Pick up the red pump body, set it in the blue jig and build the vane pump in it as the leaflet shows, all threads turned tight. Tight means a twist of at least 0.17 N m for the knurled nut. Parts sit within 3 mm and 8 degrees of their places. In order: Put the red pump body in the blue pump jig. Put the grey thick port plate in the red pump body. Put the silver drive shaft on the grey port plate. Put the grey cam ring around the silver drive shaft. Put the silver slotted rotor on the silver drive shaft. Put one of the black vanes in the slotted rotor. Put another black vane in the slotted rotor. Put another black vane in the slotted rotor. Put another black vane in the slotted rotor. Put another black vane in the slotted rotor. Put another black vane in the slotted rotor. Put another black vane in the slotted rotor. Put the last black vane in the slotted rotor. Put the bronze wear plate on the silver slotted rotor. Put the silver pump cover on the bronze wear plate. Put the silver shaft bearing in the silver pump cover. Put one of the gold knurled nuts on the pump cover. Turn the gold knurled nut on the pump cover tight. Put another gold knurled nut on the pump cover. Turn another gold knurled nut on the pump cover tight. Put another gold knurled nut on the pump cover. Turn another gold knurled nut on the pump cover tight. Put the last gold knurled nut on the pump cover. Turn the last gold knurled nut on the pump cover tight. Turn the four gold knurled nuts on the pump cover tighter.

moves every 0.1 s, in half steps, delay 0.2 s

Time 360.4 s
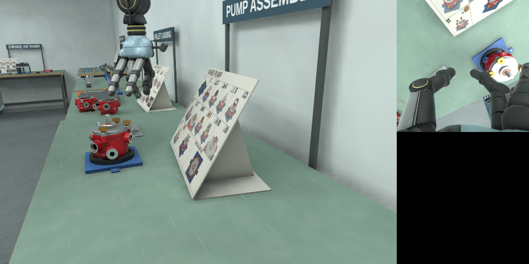C516 R456536501500600500474500403033t500470676i530625657m500527678r470624657e361404519

R517494558500406500500
R521496556500406500500
R525498555501404499500
R530502551501404499500
R533504549500406500500e533510495
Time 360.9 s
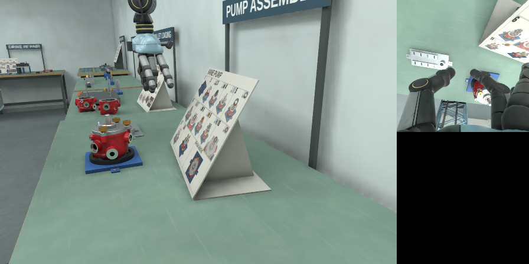C516 R461535515500600499555500417034t500470676i530625657m500527678r470624657e364402513

R536508549500406500500e537516499
R538510546500406500500e540518497
R542512541501406499500e543518491
R545512538501406499500
R548514535501406499500
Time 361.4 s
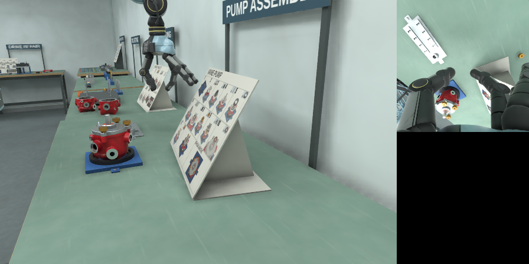C516 R470537527499600499599501486034t500470676i530625657m500527678r470624657e372405511

R548518532500406500500
R549518528500404500500
R550520525501404499500
R551522521501406499500
R553524517500406497500
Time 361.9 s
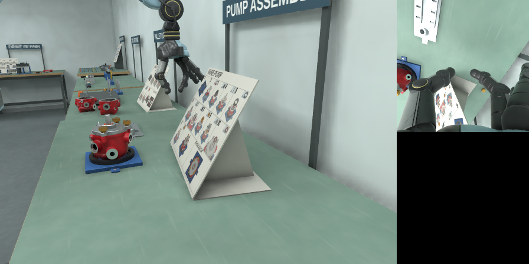C516 R482541536499600499576501565034t500470676i530625657m500527678r470624657e386411508

R556524514500406497500e555536486
R559528512501406499500e556542485
R570536507500412500500
R588548499500422500500
R605560489501450499500
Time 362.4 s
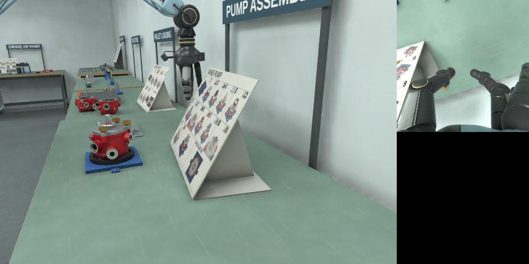C516 R496547540499600500502500600034t500470676i530625657m500527678r470624657e400420504

R615568472501480499500
R613570453
R607570437
R595564418
R580554407
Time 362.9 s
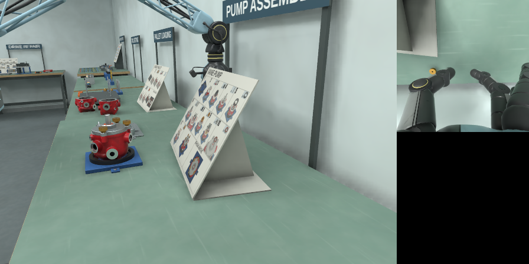C516 R523563533499600499473500596034t500470676i530625657m500527678r470624657e421444500

R553538412
R531522429
R515508457
R507502475
hold
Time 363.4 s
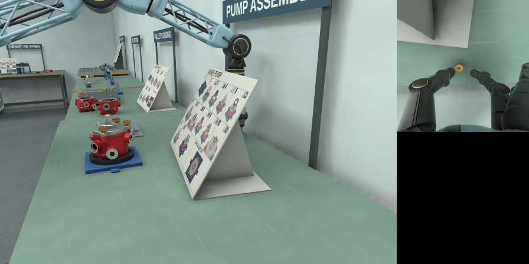C516 R538573513499600500473499596034t500470676i530625657m500527678r470624657e433460489

hold
hold
hold
hold
hold
hold
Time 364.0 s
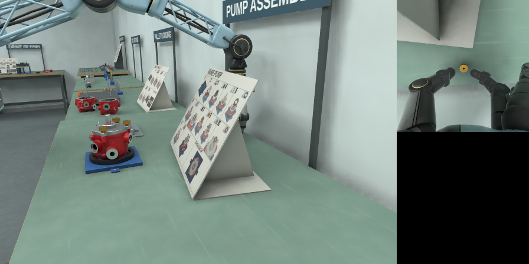C516 R538573511500600500473500596034t500470676i530625657m500527678r470624657e434460487

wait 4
R501516504
R501532507
R501538507
R501528504499500499500
R500512500
hold
hold
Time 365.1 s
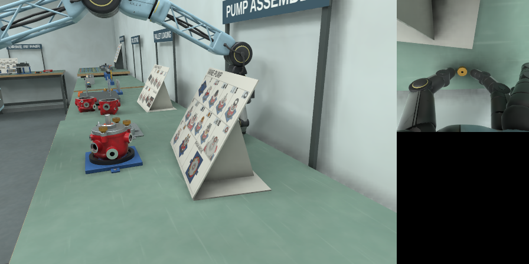C516 R538579512500600500473500596034t500470676i530625657m500527678r470624657e435464488

hold
hold
R500500500500498500500t500504500m500496500
Rt500505500m500495500
Rt500505500m500495500
R500500500500502500500t500505500m500494500
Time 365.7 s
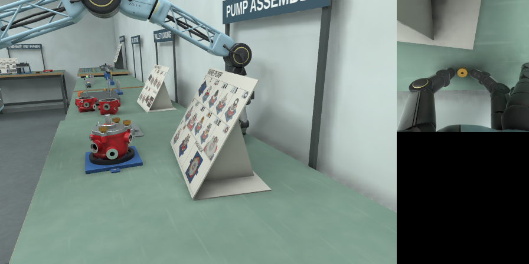C516 R538580512500600500473500596031t500472676i530625657m500526678r470624657e435464489

Rt500505500m500494500
Rt500505500m500494500
Rt500501500m500497499
Rt500504498i500496504m500493497r500496504
Ri500493506m500492497r500493506
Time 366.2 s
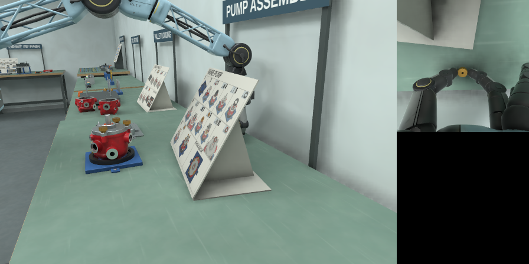C516 R538580512500600500474501596020t500477676i530625657m500520679r470624657e435464489

Rt500507498i500493506m500491497r500493506
Ri500492506r500492506
Ri500492506r500492506
R500494500t500506498i500492506r500492506
R500488500i500492505r500492505
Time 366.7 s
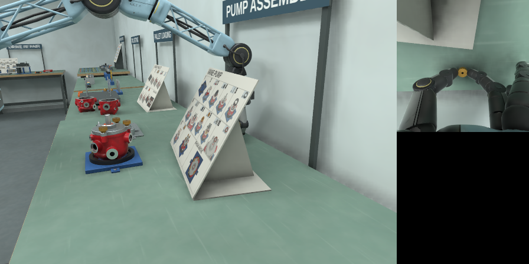C516 R538580512500600500474501596019t500477676i530616664m500519678r470616664e435464489

R500480500i500493504r500493505
R500478500
R500482500i500494503r500495503
Ri500494503r500499500
hold
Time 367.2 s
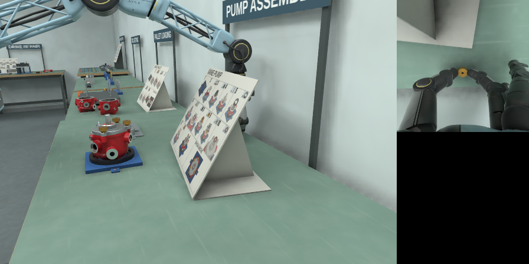C516 R538577512500600500473501596019t500477676i530606671m500519678r470606671e434462488

Rr500499500
Rr500496502
R497498511
R490494531
R473486557e482480534
R453478577e469462546
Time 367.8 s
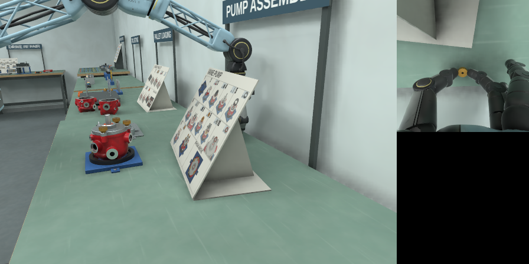C516 R538576513500600500474500596019t500477676i530600673m500519678r470602673e434462489

R429468582e456438547
R410458573e443414538
R394450552e432398526
R384446529e424390511
R379446506501498501500e421390496
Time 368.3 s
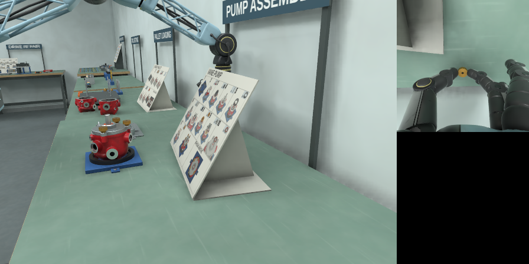C516 R525570530501600499474501596019t500477676i530600673m500519678r470601673e425450498

R380444486501492501500e420392483
R384446469500476503500
R389450460500456503500
R395456452497440503500
R400460445497432503500
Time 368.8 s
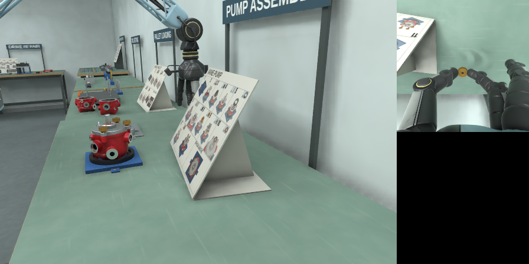C516 R495557532501600500467500594019t500477676i530600673m500519678r470601673e405422497

R403462439497430503500
R407466432500430503500
R409468428500430503500
R411472424499430501500
R414476422497430503500
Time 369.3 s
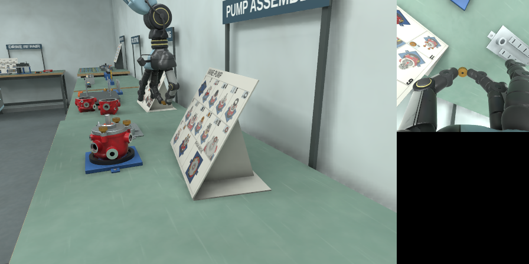C516 R469547518501600500421501561019t500477676i530600673m500519678r470601673e388403481

R415480417497430503500
R418486415497432503500e430464452
R419492412499432501500e430468458
R432496427500444503500
R456500451500466503500
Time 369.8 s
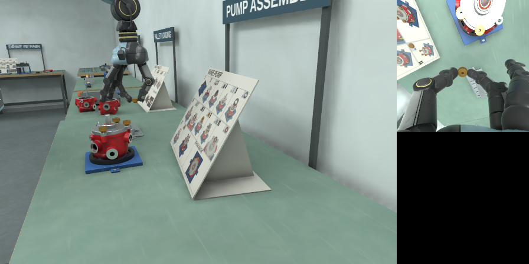C516 R447541498501600500400501505019t500477676i530600673m500519678r470601673e370391466

R476502470499484501500e485494481
R483504478499492501500e493498474
R482504476499492501500e496498466
R482504476500492503500e496500463
R481504479500492503500e496498463
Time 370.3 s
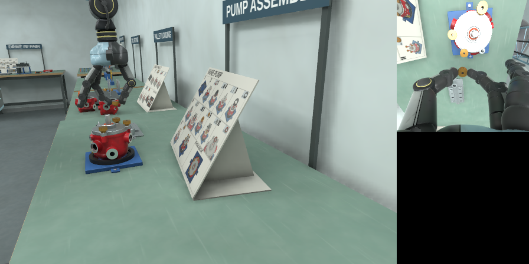C516 R436541486501600500403501475019t500477676i530600673m500519678r470601673e361387459

R480504478500492500500e495500461
R480506475500494500500e492498461
R472512466500496500500e489498464
R468516461e486498469
R472514469e488498478
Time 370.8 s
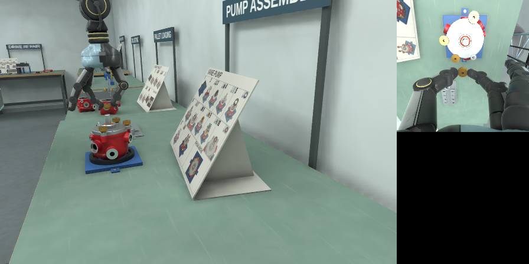C516 R431542480500600500405500469019t500477676i530600673m500519678r470601673e359387449

R484508482
R495504494
hold
hold
hold
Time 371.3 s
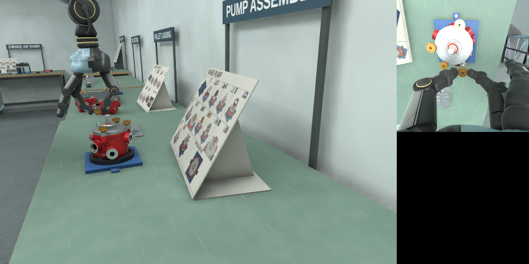C516 R425545474500600500405500468019t500477676i530600673m500519678r470601673e357387445

R500500500
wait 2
R500508500
R499516499501500499500e514506485
R500520497e518508481
R500518497500500497500e518508481
R500520500e521510484
R499520501e522510486
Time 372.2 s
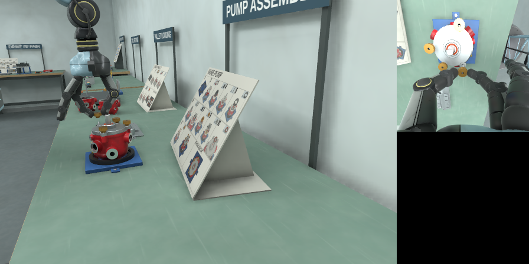C516 R425548474501600500405501468019t500477676i530600673m500519678r470601673e359388443

R499520499e522510486
R500516500e519510485
R500510500
hold
hold
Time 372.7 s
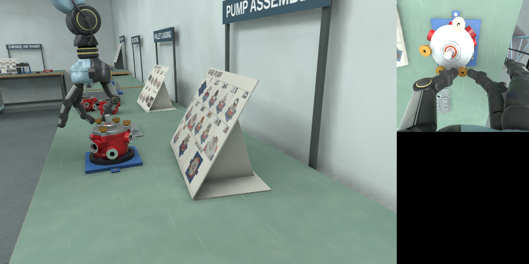C516 R425552474502600500405502468018t500478676i530600673m500519678r470601673e365390439

R500502500500516503500t500507498m500490497r500499500
R500502500501536504500t500509497i500498501m500487495r500497501
R500502500500564503500i500496502m500486495r500496502
R500502500500588500500i500496502r500496502
R500502500500602500500i500496502
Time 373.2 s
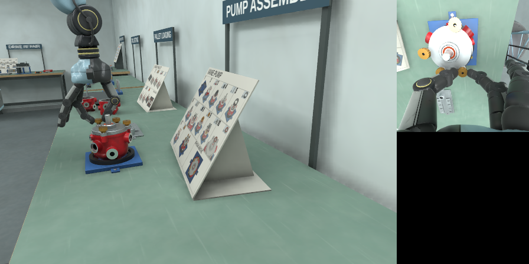C516 R425552474501600500402501479018t500478676i530600673m500519678r470600674e365390439

R500500500503604500500
R500500500501604501500
R500502500500604500500
R501502499500602500500
R500502497501602501500
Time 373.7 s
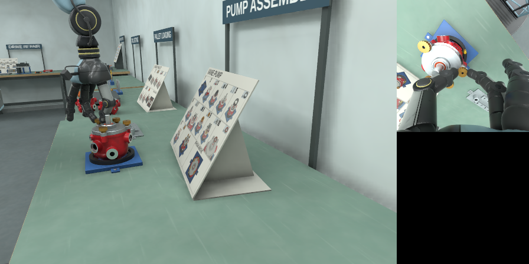C516 R426552474500600500419500558017t500478675i530596676m500519678r470596676e364389447

R501502499501600501500
R501502499501598501500
R499500499501598499500
R499500499501598499500
R499500499500598500500
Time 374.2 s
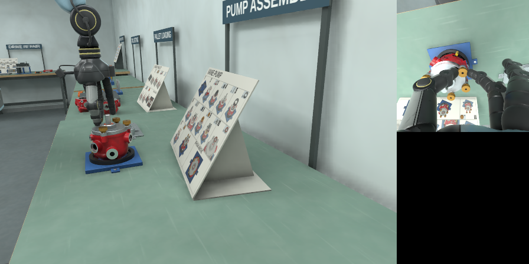C516 R426552474500600500494500600018t500478676i530595676m500519678r470596676e363388454

R501502499501598501500
R500502500501598501500
R499500499500586500500
R500500500500552500500
hold
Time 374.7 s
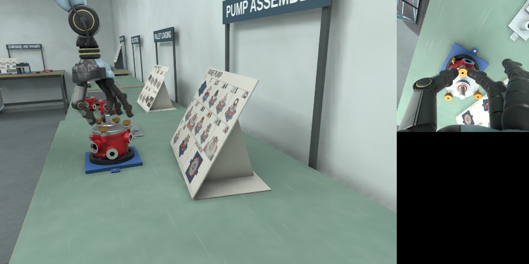C516 R426552474500600500572500569018t500478675i530595676m500519678r470596676e362388459

hold
hold
R500500500500498500500t500506498m500491497r500499500
R499498501500494500500t500501500m500498500r500499500
R499490501500482500500t500499500m500501500r500501500
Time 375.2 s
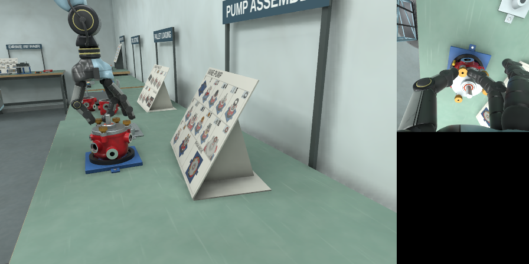C516 R426552474500600500586500551018t500478675i530595676m500519678r470596676e362388460

R499482501500470500500r500501500
R500478500500458500500t500499499m500500499
R500480500500452500500t500498500m500501500
R500488500500464500500t500496500i500514492m500505500r500514492
Ri500517491m500504500r500517490
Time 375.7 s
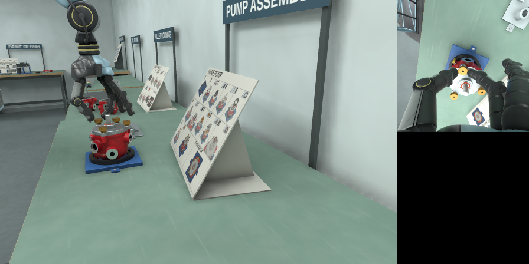C516 R425549474500600500575500567020t500477676i530595676m500520678r470596676e359387459

Ri500517490r500519488
Ri500515490r500515490
Ri500513490r500511492
Rt500510500i500511491m500492500r500509492
Ri500508493r500506494
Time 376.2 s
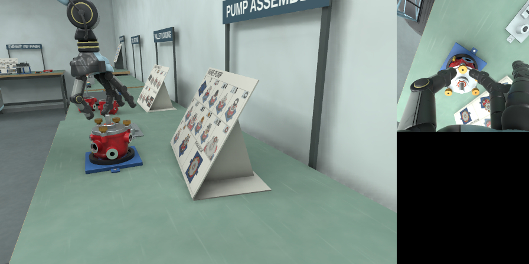C516 R425548474500600500563500578027t500474676i530614666m500524678r470616664e357386459

Rm500491500
hold
hold
Rm500499500
hold
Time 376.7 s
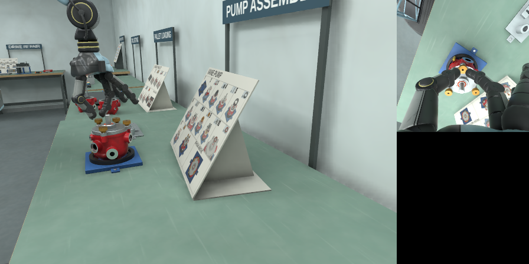C516 R425548474500600500563500577009t500483676i530626656m500515678r470625656e357386459

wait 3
R500504500500462500500
R500508500499426499500
R501508499499408499500
R500502500499406501500
R499500501499406501500
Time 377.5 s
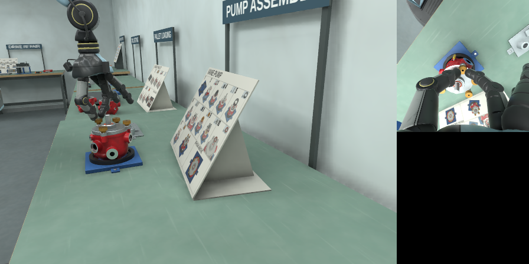C516 R425549474500600500535500594008t500483676i530626655m500514678r470626655e358386458

R500500500500406500500
R500500500500406500500
R500504500500404500500
R500508500499412499500
R500510500500472500500
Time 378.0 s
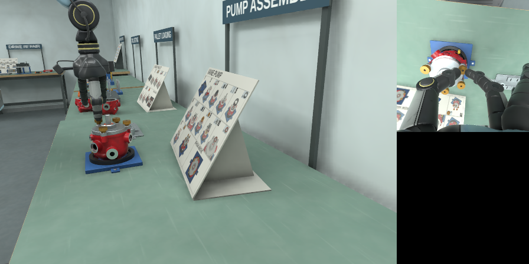C516 R425549474500600500454500589008t500483676i530626655m500514678r470626655e359387454

R499508499500544500500
R500510500500588500500t500500501
R500508500500598500500m500501501
R500508497500600500500m500501502
R500508497500600500500t500500501
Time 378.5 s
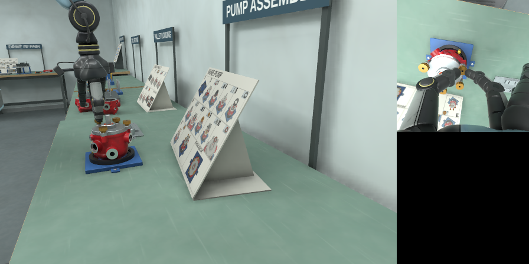C516 R425550474500600500463500593008t500483676i530626655m500514677r470626655e360387453

R499508499501600501500
R500510500501600501500
R499510499501600501500
R499510499500598500500
R499510499500598500500t500500499m500501500
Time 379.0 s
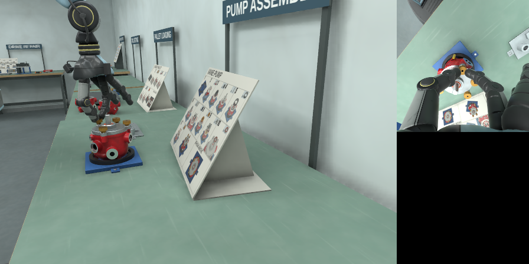C516 R426550474500600500547500588008t500483676i530626655m500514678r470626655e360387458

R499510501500600500500
R500510500501600501500t500500498
R500508500501598501500m500501501
R497508500501598501500m500502502
R497506500500600500500t500500501m500501503
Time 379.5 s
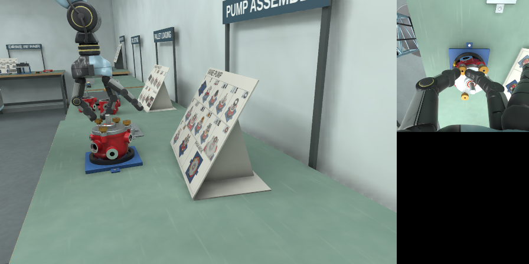C516 R426550474500600500597500523008t500483675i530626655m500514677r470626655e359387463

R499506501500600500500
R499508501501598501500m500500501e506502513
R497508500501598501500t500501501m500501500e508502512
R497510500501600501500t500502502m500502500e506504516
R499508501501600501500t500503502e505504520
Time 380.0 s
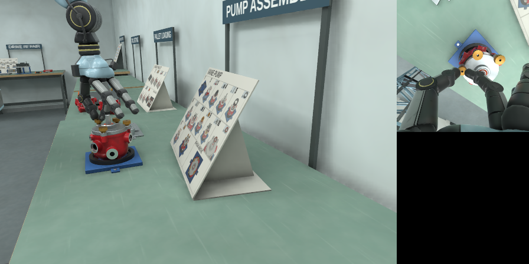C516 R426550474500600500582500442008t500483676i530626655m500514678r470626655e359387466

R499508501501598501500m500502501e505504520
R499510499500598500500t500501500e505504520
R499510499500600500500
R499510499500600500500
R499510499501600501500
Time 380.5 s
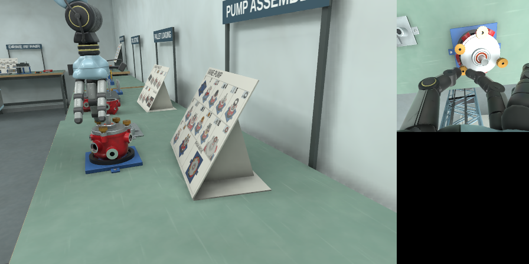C516 R426550474500600501510500401008t500485677i530626655m500516678r470626655e358387470

R500508500501598501500
R500508500500598503500
R499508501499600501500
R499508501500602500500t500498499m500497501
R497508500500600500500t500496498m500496501
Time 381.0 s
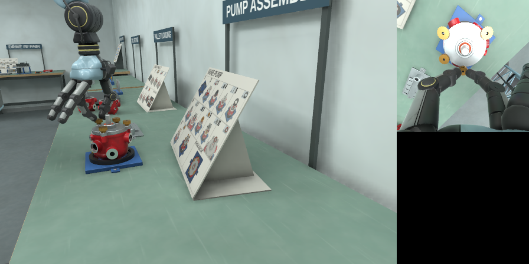C516 R426550474500600500432500427008t500485676i530626655m500516678r470626655e357387475

R499508501500570500500t500495498m500495501
R501508501500534500500t500496498m500495501
Rt500498500m500496501
Rt500501501m500497501
Rt500503502m500499501
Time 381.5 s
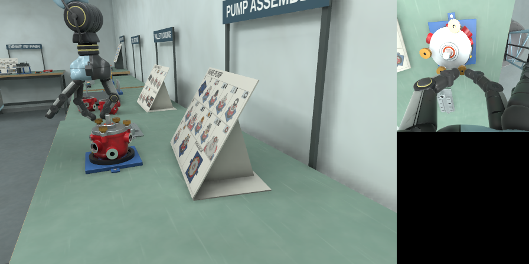C516 R425550474500600500403500476010t500480674i530626655m500513678r470626655e357388480

R504508502501486499500t500503501m500501500
R504502502500450500500m500502500
R503496500499418499500t500503500m500503499
R501494499499404499500t500504500
R500496500501402499500t500501500
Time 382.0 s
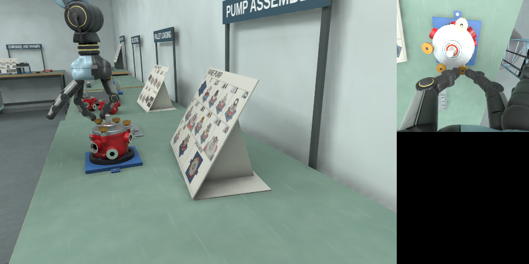C516 R425550474499600500411499455009t500482676i530626655m500515678r470626655e357388479

R500498500500402500500m500499500
R501500501500404500500
R500500500499404499500t500499500
R500500500500404500500
R500500500500404500500
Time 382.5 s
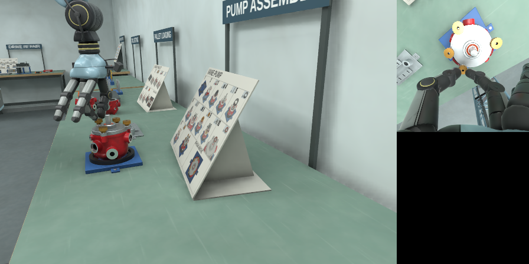C516 R425549474500600500476500403008t500484676i530626655m500515678r470626655e357387474

R500500500500404500500
R500500500500404500500
R500500500500404500500
R500500500500404500500
R500500500500406500500
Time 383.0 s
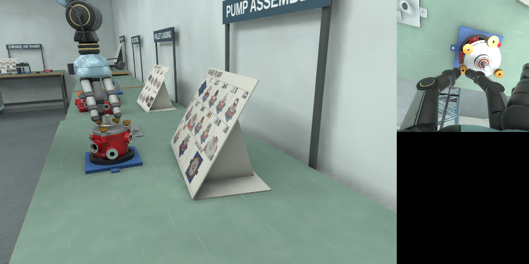C516 R425549474500600500557500418008t500484676i530626655m500515678r470626655e357387469

R500500500499406499500
R501500499499404499500
R500500500500404500500
R500500500499404501500
R500500500500404500500
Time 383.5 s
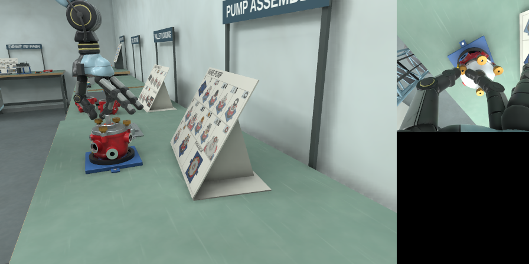C516 R426549474500600500599500489008t500484676i530626655m500515678r470626655e358386466

R500500500500404500500
R499500499500404500500
R499500499500404500500
R500500500500404500500
R500500500499404499500
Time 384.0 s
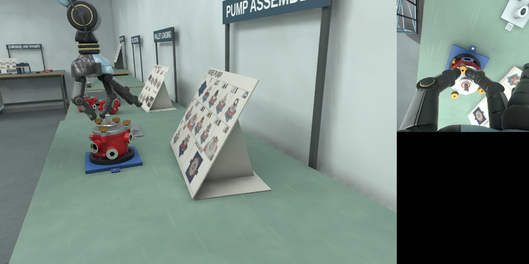C516 R426549474500600500573500568008t500484676i530626655m500515678r470626655e358386462

R500500500499404499500
R499500501499406501500
R499500499499406501500
R500502500500404500500
R500502500500404500500
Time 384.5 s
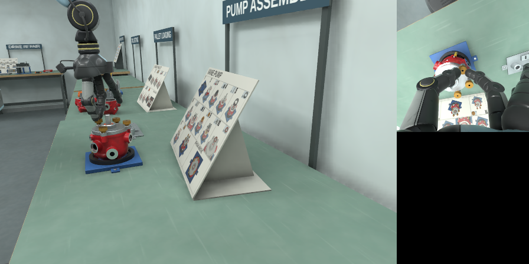C516 R425549474500600500498500600008t500484676i530626655m500515678r470626655e359387458

R500506500500404500500e510504475
R501508499500426500500
R501508499500494500500
R500508500500560500500m500499501
R499508501500594500500t500498501m500497501
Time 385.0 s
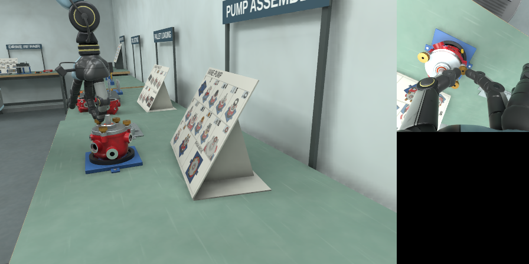C516 R426550474500600500430500572008t500484676i530626655m500516678r470626655e360387453

R500508500500600500500
R500508500500600500500t500498501
R501508499500600500500t500498501m500497501
R500508497500600500500m500498501
R500508497500600500500
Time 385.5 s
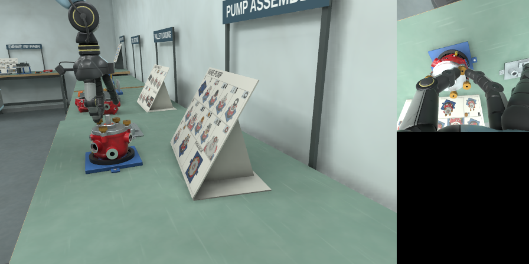C516 R426550474500600500502500600008t500483676i530626655m500514678r470626655e360387457

R499510499501600501500
R499510499501600501500
R499508499500600500500
R499508499500598500500
R499510499500598500500
